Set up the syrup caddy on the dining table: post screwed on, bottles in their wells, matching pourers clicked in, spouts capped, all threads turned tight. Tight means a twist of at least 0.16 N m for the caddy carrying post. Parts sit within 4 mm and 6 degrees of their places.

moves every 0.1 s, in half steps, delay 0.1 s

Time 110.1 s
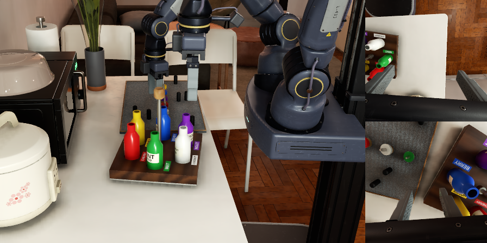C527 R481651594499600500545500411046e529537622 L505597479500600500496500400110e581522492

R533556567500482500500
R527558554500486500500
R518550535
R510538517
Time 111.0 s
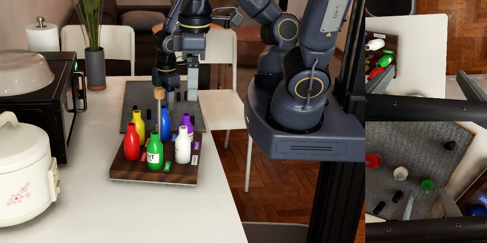C527 R488667609500600500555500416046e524542630 L505597479500600500496500400110e581522492

hold
R500500500
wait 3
R504520499
R504540497
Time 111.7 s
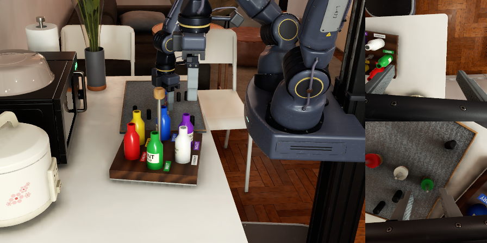C527 R488667608500600500555500416046e524542630 L505597479500600500496500400110e581522492

R504550497
R502544500
R502534500
R502520500500500500460
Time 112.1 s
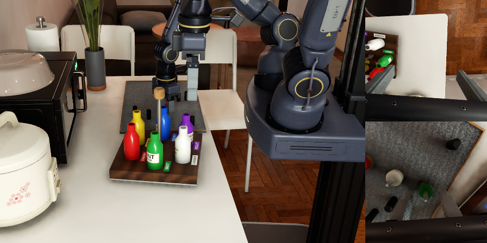C527 R488675608500600500555500416046e519548627 L505597479500600500496500400110e581522492

R502510500500500500460
R502504502500500500460
R502502502
R502500502500500502465
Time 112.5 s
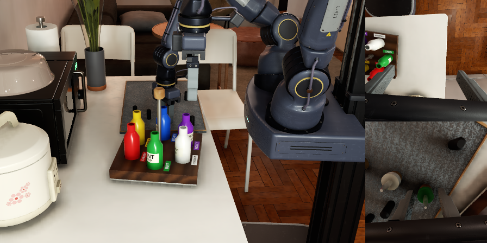C527 R488679608500600500555500416042e517550626 L505597479500600500496500400110e581522492

hold
hold
hold
hold
R502480500
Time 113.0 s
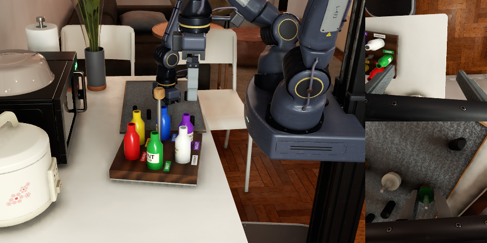C527 R488680608500600500555500416026e517550626 L505597479500600500496500400110e581522492

R500458498
R496436487
R487424474
R476418454
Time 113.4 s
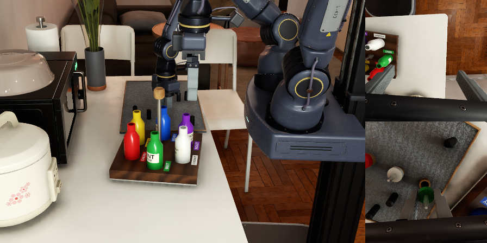C527 R488672607499600500555500416026e521545627 L505597479500600500496500400110e581522492

R468420439
R463424426
R462432422
R461438416
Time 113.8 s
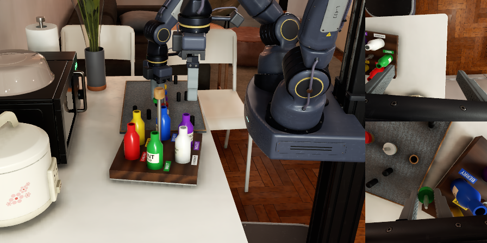C527 R481655595500600500555500416026e526539624 L505597479500600500496500400110e581522492

R461442414
R464446410500502500500
R468448407
R477452402
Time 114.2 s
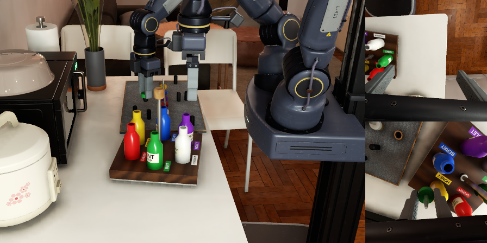C527 R472642575500600500554500416026e526540615 L505597479500600500496500400110e581522492

R485454399
R503464402
R519472400
R536486398
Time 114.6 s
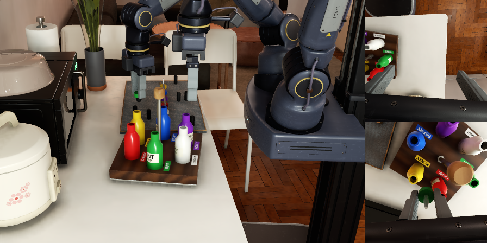C527 R470633553500600500554500416026e524544603 L505597478500600500496500400110e581522492

R546498401498502500500
R550518414
R548532428
R532538456
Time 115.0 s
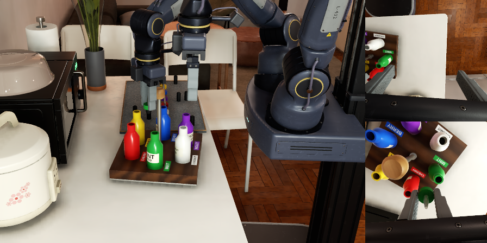C527 R479635533500600500553500415026e527547590 L506597478500600500496500400110e581522492

R517536480
R504522497
hold
hold
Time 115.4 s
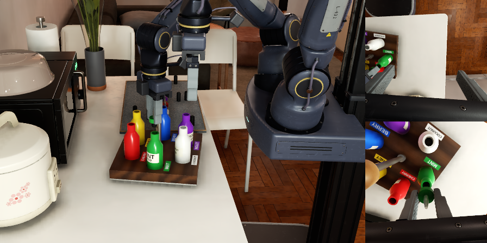C527 R482641529500600500553500415026e527550585 L505597479500600500496500400110e581522492

hold
hold
hold
R503498504
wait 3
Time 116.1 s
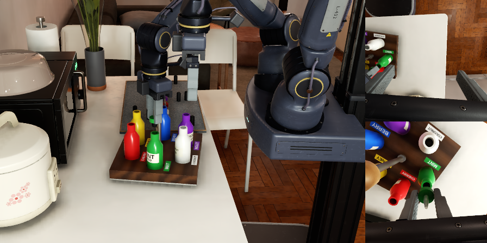C527 R482641529500600500553500415026e527550585 L505597479500600500496500400110e581522492

R502508500
R504518501
R504526501
R502526500
R502524502
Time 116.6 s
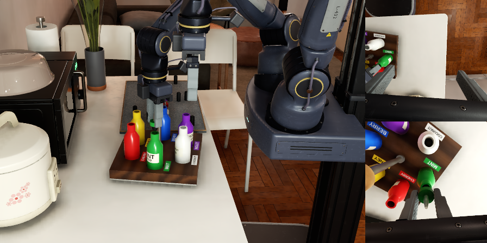C527 R482644529500600500553500416026e526551584 L505597478500600500496500400110e581522492

R502522502
R502520502
R502516502
R502514502
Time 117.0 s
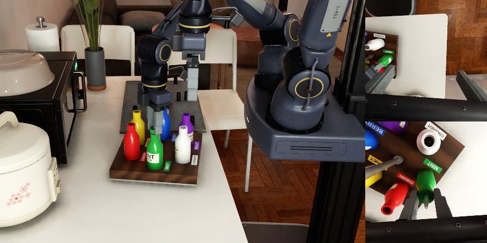C527 R482649529500600500553500415026e525554583 L505597479500600500496500400110e581522492

R502520502
R502528502
R502532502
R504532503
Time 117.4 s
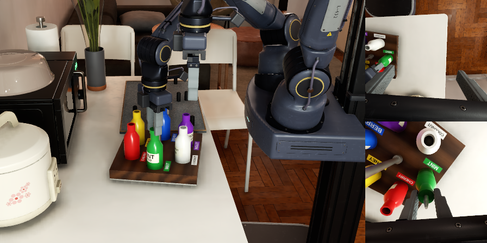C527 R482650529500600499553500415026e525554583 L506597479500600500496500400110e581522492

hold
hold
hold
R504510503
R504492503
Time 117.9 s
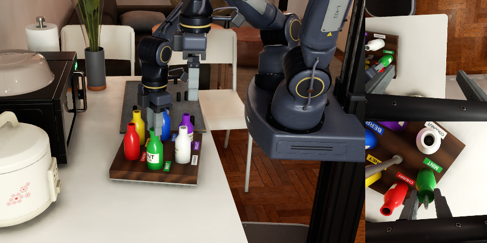C527 R482650528499600499553500415026e525554583 L506597479500600500496500400110e581522492

R504488503
hold
hold
hold
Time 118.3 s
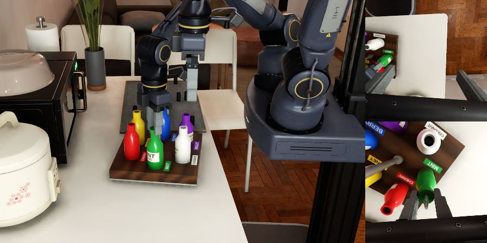C527 R482649529500600500553500415026e525554583 L505597478500600500496500400110e581522492

hold
R502500502
R502504502500500500514
hold
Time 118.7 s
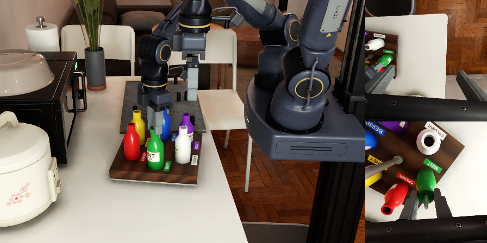C527 R482649529500600500553500415026e525553583 L505597478500600500496500400110e581522492

hold
hold
R502496502
R502478502
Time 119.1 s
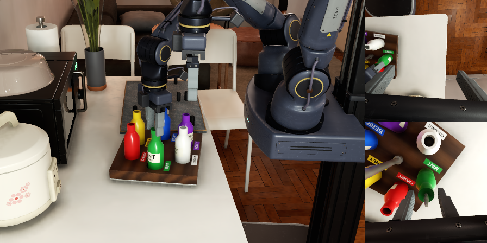C527 R482650529500600500553500415040e525554583 L505597479500600500496500400110e581522492

R500456502
R497428510
R489412523500498500506
R471422551
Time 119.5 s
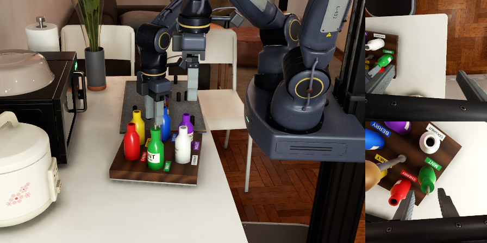C527 R482639530500600500554500416040e527550585 L505597478500600500496500400110e581522492

R456452575
R449482592500498500500
R452502603
R462520604
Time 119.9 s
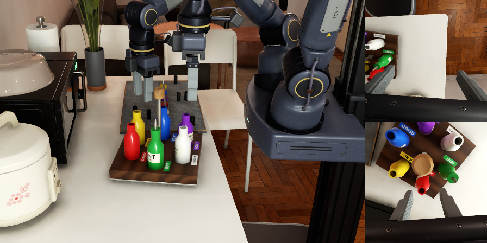C527 R472630546500600499555499416046e526545596 L505597479500600500496500400110e581522492

R474530607502498500500
R491536610
R506538608500498500500
R511536610
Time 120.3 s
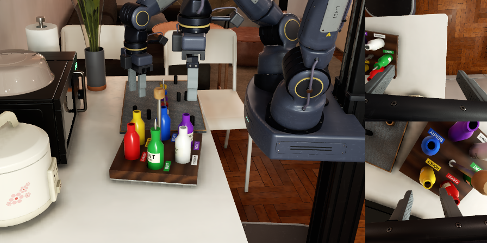C527 R468636565500600500556500417046e524543608 L505597479500600500496500400110e581522492

R514532609500498502500
R518530607500496500500
R524532608
R530536605500498500500
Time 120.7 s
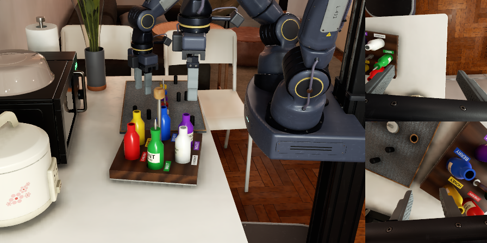C527 R471644591500600500558500418046e526540621 L506597479500600500496500400110e581522492

R537542600
R544548593500498500500
R549554589
R550558581
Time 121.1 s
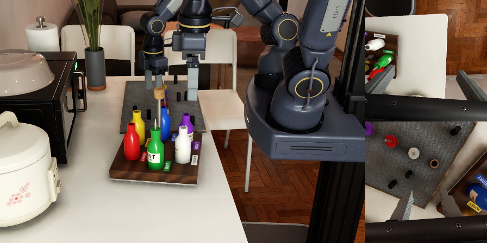C527 R479654611500600499559499419046e528539633 L506597479500600500496500400110e581522492

R543558568
R532550547
R521540527502498500500
R509520511
